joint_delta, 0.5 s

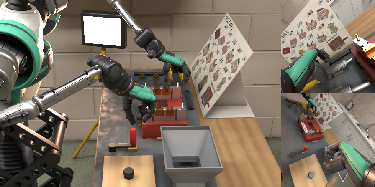R joints -26 82 43 132 89 -63 3, 415 -270 203, 0 0 -100, 82 57 0, 18, tips 15 31 124, 23 63 125, 6 64 125, -10 40 66, -21 39 60. L joints 112 51 -125 108 41 -48 84, 580 194 75, 11 0 -99, -99 0 -11, 44, tips 15 -17 125, 24 -77 126, 6 -76 125, -10 -40 67, -21 -40 59. Torso joints 215. Base. Camera 385 -1299 858, 3 87 -49, 100 -4 0

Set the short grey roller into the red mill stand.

R500500500500500500500501t500501500r500500500l499500500 L494498500497493501505499t500499499i500500500m500501500r500500500l500500500
